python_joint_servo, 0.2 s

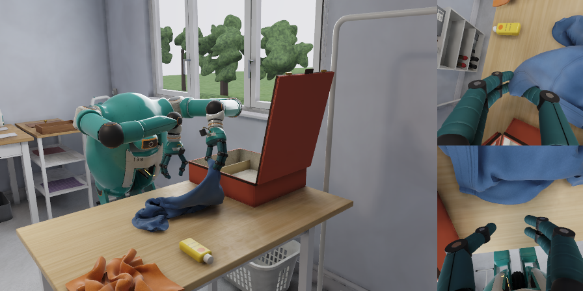R joints 104 34 -71 115 -92 96 16, 360 10 117, 2 -6 -100, -6 -100 6, 48, tips 0 -33 145, 12 32 147, -12 32 147. L joints 106 48 -66 86 -100 66 -111, 640 13 215, 42 -36 -83, -91 -17 -39, 0, tips 0 11 145, 12 -2 145, -12 -2 146. Torso joints 425. Base. Camera 1625 -822 624, -73 63 -25, 65 76 -1
right.servo_j([1.818, 0.594, -1.236, 2.005, -1.603, 1.675, 0.279])
right.gripper.move(0.048)
right.move_thumb(0.000, -0.033, 0.145)
right.move_index(0.012, 0.032, 0.147)
right.move_middle(-0.012, 0.032, 0.147)
left.servo_j([1.847, 0.833, -1.160, 1.504, -1.751, 1.151, -1.935])
left.gripper.move(0.000)
left.move_thumb(0.000, 0.011, 0.145)
left.move_index(0.012, -0.002, 0.145)
left.move_middle(-0.012, -0.002, 0.146)
torso.move(0.425)
base.move(0.000, 0.000, 0.000)

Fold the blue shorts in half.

right.servo_j([1.836, 0.521, -1.252, 1.907, -1.629, 1.670, 0.299])
right.gripper.move(0.037)
right.move_thumb(0.000, -0.029, 0.144)
right.move_index(0.012, 0.029, 0.146)
right.move_middle(-0.012, 0.029, 0.146)
left.servo_j([1.841, 0.822, -1.161, 1.482, -1.749, 1.141, -1.958])
left.move_thumb(0.000, -0.015, 0.129)
left.move_index(0.012, 0.018, 0.134)
left.move_middle(-0.012, 0.018, 0.134)
